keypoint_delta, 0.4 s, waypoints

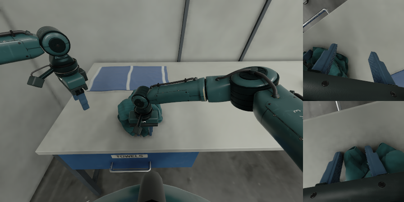R -31 502 344, 0 100 -1, -100 0 -3, 43. L -256 322 355, -3 100 1, -72 -3 69, 61. Base. Head 0 42. Camera 1336, 0 67 74, 100 0 0

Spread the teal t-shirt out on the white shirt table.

R500500500489500500511500500 L500500500 E500500
